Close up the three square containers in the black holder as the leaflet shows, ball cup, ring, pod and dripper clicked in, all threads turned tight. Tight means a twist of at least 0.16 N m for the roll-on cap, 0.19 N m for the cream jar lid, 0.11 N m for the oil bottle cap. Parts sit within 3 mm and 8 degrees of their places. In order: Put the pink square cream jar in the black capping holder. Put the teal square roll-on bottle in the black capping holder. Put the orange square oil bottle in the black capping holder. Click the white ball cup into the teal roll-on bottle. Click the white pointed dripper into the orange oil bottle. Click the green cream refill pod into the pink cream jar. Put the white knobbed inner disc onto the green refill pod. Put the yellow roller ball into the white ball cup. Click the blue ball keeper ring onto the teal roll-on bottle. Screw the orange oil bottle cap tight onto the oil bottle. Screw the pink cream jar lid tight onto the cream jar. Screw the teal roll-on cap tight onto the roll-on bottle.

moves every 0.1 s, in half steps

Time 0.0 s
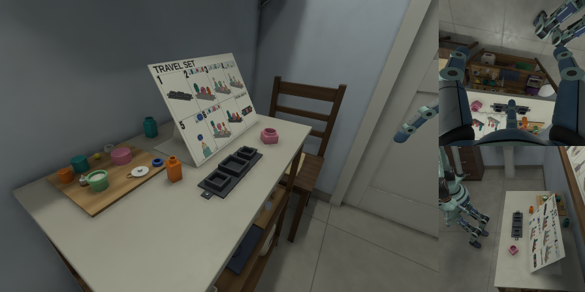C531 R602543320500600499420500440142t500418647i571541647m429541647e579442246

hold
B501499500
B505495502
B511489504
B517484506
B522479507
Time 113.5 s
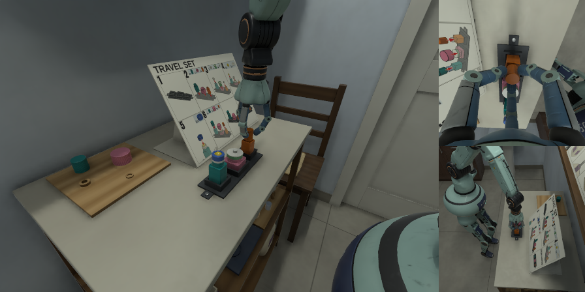C531 R522566378500600500550500414025t500481646i518510646m481510646e538432330

Rt500494500i504503500m496503500
Ri503502500m498502500
hold
hold
R500498500
R500498500500492500500
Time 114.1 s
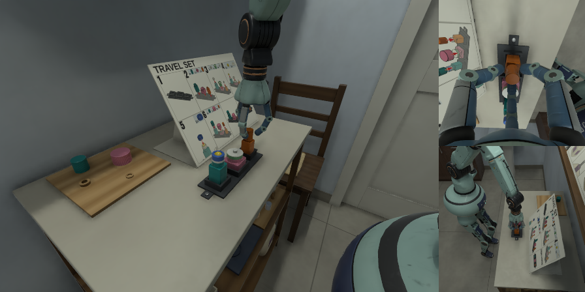C531 R522566378500600500551500414033t500476646i522512646m479512646e538432330

R500498500500458500500
R500500500500422500500
R500500500500402500500
R501500498500396500500
R501500498500394500500
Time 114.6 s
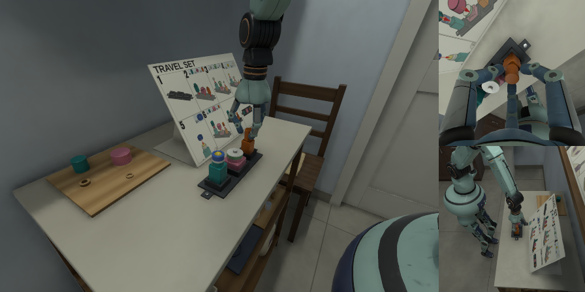C531 R522566378500600500597500476033t500476646i522512646m479512646e538431330

R502500501500392500500
R502500501501392498500
R500498500501394498500
R498498499500394500500
R500500500500392500500
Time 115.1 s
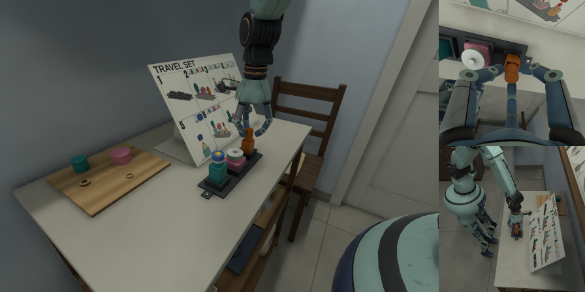C531 R522565378500600500572500570033t500476646i522512646m479512646e538431330

R502500501500394500500
R500500500501394498500
R500500500501392498500
R500500500498394499500
R500498500498394499500
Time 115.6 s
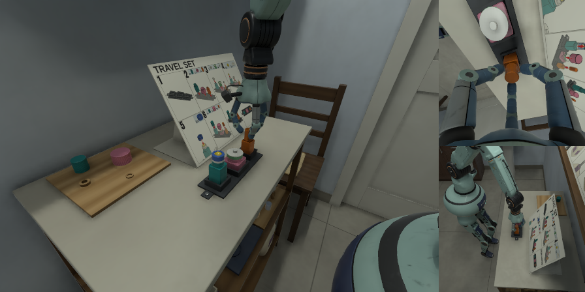C531 R522565378500600500480500598033t500476646i522512646m479512646e538431330

R500498500500390500500
R500500500500392500500
R500500500501394498500
R500500500501390498500
R500500500500392500500
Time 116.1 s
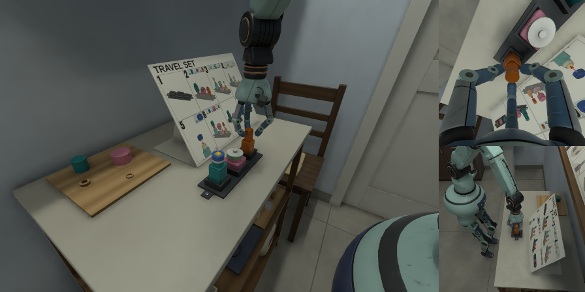C531 R522565378500600500406500534033t500476646i522512646m479512646e538431330

R500500500500396500500
R500500500500406500500
R500498500500444500500
hold
R500500500
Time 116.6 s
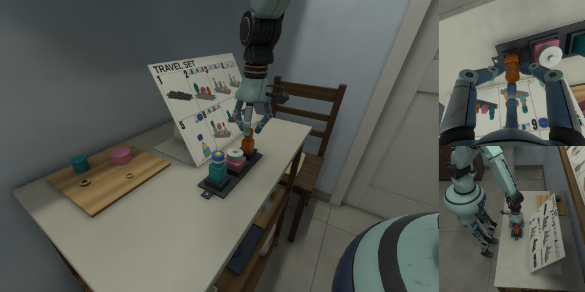C531 R522565378500600500402500480033t500476646i522512646m479512646e538431330

R500502500500500500500
hold
hold
Rt500504500i496498500m503498500
hold
Rt500504500i496498500m504498500
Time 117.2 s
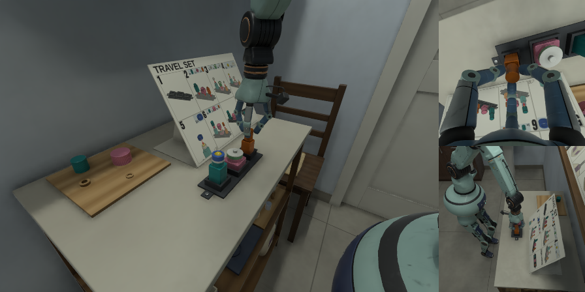C531 R522565378500600500402500480028t500479646i519511646m481511646e538431330

Rt500504500i496498500m504498500
Rt500504500i496498500
Rt500504500i500499500m504498500
Rt500504498i494496497m506497497
R500500500t500512494i483490490m516491491
Rt500518490i475486484m523486485
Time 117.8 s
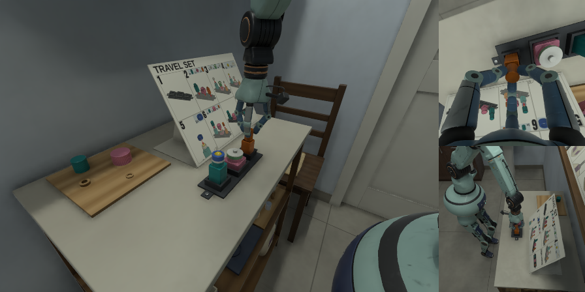C531 R522565378500600500402500480021t500482647i517510647m484509646e538431330

Rt500514492i480489488m518489489
R500500500500506500500t500514493i481489489
R500500500500542500500m517490490
R500502500500582500500
R500502500500600500500t500515493i480488488m518489489
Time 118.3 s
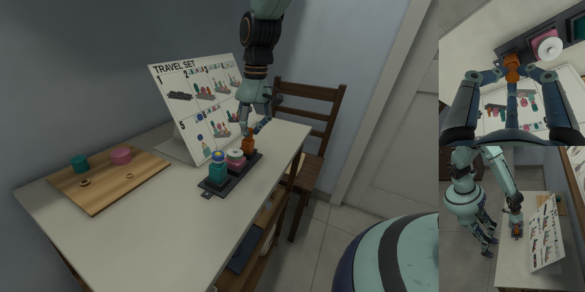C531 R522565378500600500400500501019t500483646i516509646m485509646e538431330

R500502500500606500500t500517491i477487485m521487486
R500500500500604500500t500519489i475486483m523486484
R500500500499604502500t500520489i474485482m524485483
R500500500499604502500m524486483
R500500500500604500500
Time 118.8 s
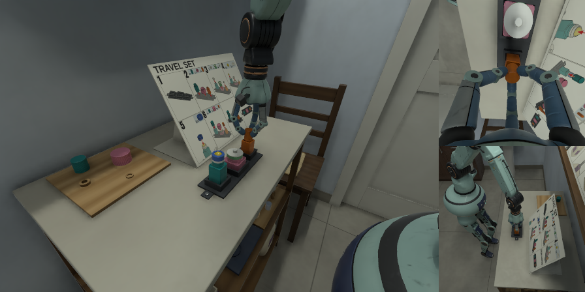C531 R522565378500600500453500589019t500483646i516509646m486508645e538431330

R500500500500604500500
R500500500500602500500
R500500500500604500500
R499500502500604500500
R499500502502604501500
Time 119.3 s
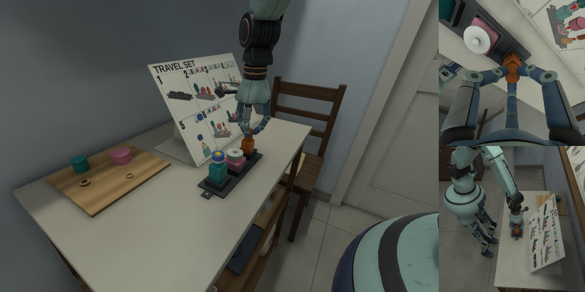C531 R522566378500600500547500588019t500483646i516509646m486509645e538432331

R500500500502602501500
R502500501500602500500
R502500501499604502500
R500500500500604500500
R500500500500602500500
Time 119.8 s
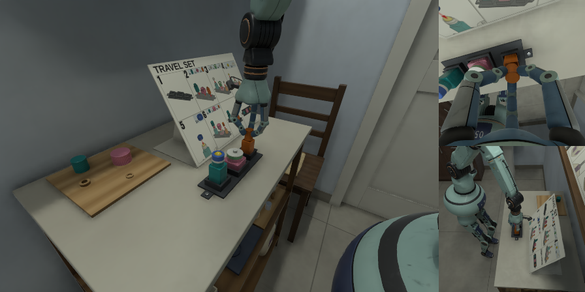C531 R522566378500600500600500510019t500483646i516509646m486508645e538432331

R500500500500602500500
R500500500500600500500t500515493i479489488m516488490
R500500500500580500500t500514493i479493489m513486491
R502500501500554500500i476495489m513485491
R502500501500530500500t500517491i473495486m515483488
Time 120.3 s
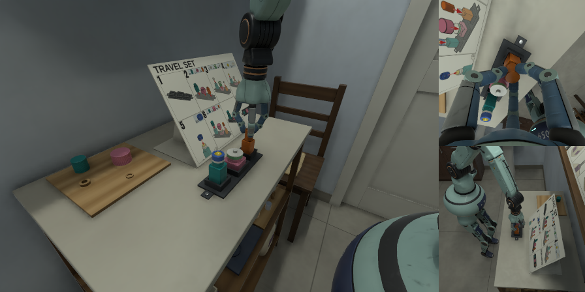C531 R522566378500600500578500437019t500483646i518505646m488512645e538432331

Rt501519490i471494484m517481486
Rt501520489i469493482m519479485
Rt501520489
Rt501515492i477491487m516487489
Rt500505498i491498497m505494497
Rt500499500i501501500m499500500
Rt500497500i502502500m497501500
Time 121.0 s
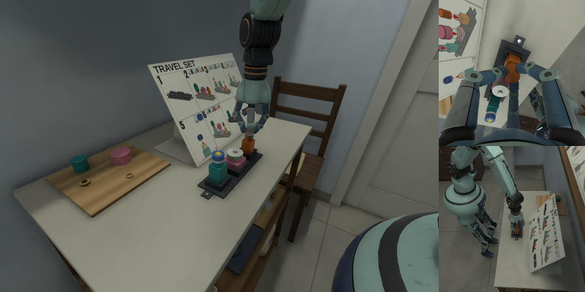C531 R522566378500600500575500434021t500482646i519505646m487512645e538432331

R500502500t500495500i504503500m496502500
Rt500482500i513511500m483507500
Rt500480500i514513500m480507501
Rt500486500m485505501
hold
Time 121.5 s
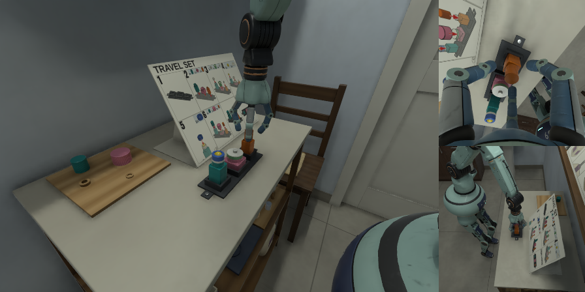C531 R522566378500600500575500434061t500461646i534518646m468520646e538432331

hold
Ri500501500
Rm499500500
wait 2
R500496500
R500480500
R499460497
R488436489500490500500
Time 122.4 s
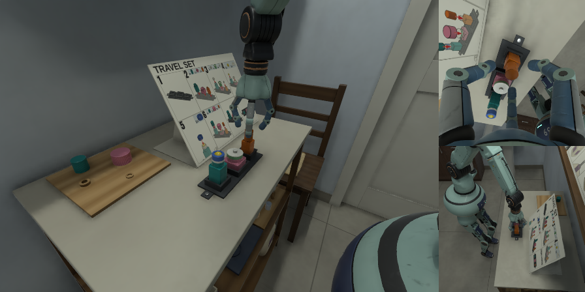C531 R522563378500600500575500434063t500461646i534519646m466520646e539429328

R472424476500474500500
R450444459500454500500
R432476442500436500500
R421502436498428499500
R421514436500426500500
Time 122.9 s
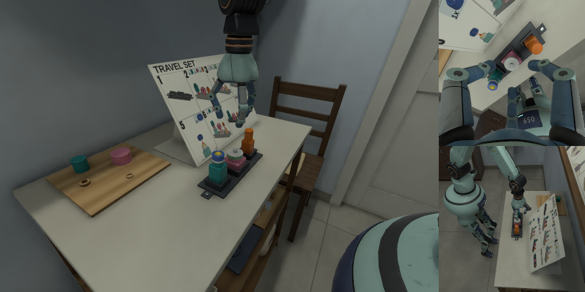C531 R510550368500600501595500468063t500461646i534519646m466520646e535421316

R418520437500424500500
R416518442500424500500
R410520448497418501500
R406522459497416501500
R402522478499416502500
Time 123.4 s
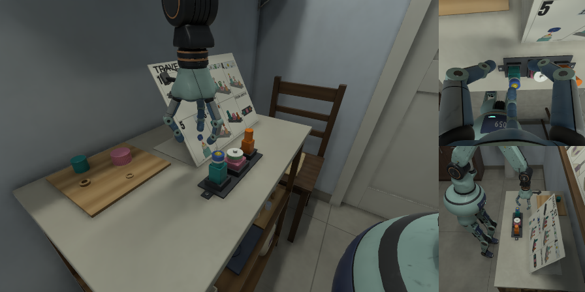C531 R487555352501600500591499541063t500461646i534519646m466520646e522425312

R399522492499414502500
R400522507499416502500
R400522520501416503500
R404520534502420501500
R406518542500422500500
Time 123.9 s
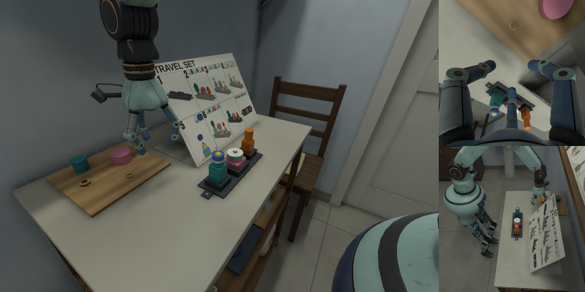C531 R457562353501600500528500596063t500461646i534519646m466520646e507438315

R408518547499424502500
R408520550501426503500
R412522547501428503500
R419524542502434501500
R448530528502456501500
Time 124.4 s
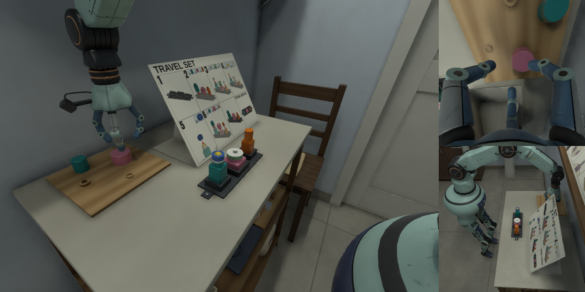C531 R433567365501600499461501592063t500461646i534519646m466520646e494462321

R476536514501478503500
R493524505
hold
hold
hold
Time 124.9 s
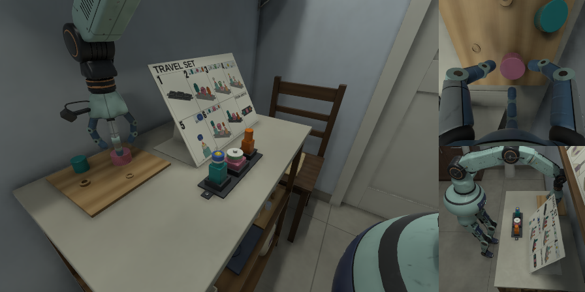C531 R430572367500600500452500588063t500461646i534519646m466520646e492469322

R499512502
R498524504
R499530502
R500526500
R500516500
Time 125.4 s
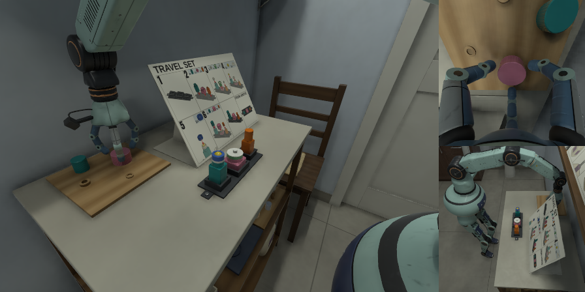C531 R430578367500600500452500588063t500461646i534519646m466520646e491473323

hold
hold
hold
Rt500504500i496498500m504498500
hold
Rt500504500i496498500m504497500
